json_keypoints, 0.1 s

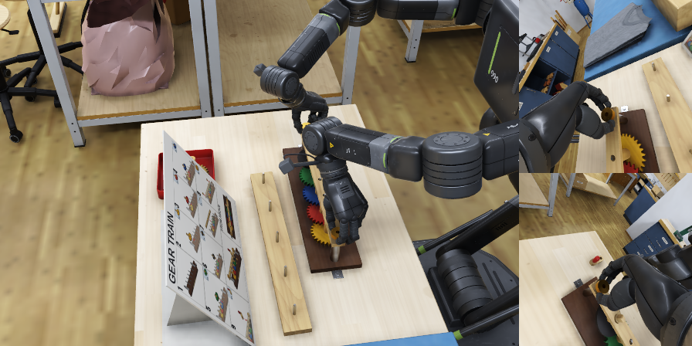R 480 -183 111, 0 0 -100, -87 -50 0, 24, tips 15 27 125, 24 66 125, 6 66 125, -10 40 66, -21 40 59. L 481 187 110, 0 0 -100, 34 -94 0, 25, tips 15 -27 124, 23 -66 125, 6 -67 124, -10 -40 65, -21 -39 59. Base. Camera 739 968 1084, -8 -71 -70, -99 13 -2
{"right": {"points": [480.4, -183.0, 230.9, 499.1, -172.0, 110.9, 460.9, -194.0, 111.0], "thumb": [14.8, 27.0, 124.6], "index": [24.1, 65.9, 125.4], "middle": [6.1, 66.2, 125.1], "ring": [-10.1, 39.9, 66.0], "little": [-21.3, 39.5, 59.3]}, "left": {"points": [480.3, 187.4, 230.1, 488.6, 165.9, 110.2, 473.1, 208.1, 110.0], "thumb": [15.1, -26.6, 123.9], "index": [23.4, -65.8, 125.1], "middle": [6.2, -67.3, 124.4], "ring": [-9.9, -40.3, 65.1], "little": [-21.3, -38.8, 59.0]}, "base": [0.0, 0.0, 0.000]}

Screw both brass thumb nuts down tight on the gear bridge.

{"right": {"points": [481.0, -183.4, 230.9, 492.6, -177.2, 110.9, 468.5, -189.5, 111.0], "thumb": [16.7, 45.2, 118.6], "index": [22.5, 58.8, 122.4], "middle": [6.1, 60.0, 122.1], "ring": [-10.1, 39.9, 63.1], "little": [-21.3, 39.5, 57.3]}, "left": {"points": [480.6, 188.1, 229.9, 485.0, 175.0, 109.9, 477.1, 200.4, 109.8], "thumb": [17.0, -45.6, 118.2], "index": [22.5, -58.4, 122.4], "middle": [6.2, -59.7, 121.7], "ring": [-9.9, -40.3, 62.1], "little": [-20.6, -38.8, 56.4]}, "base": [0.1, 0.0, 0.000]}
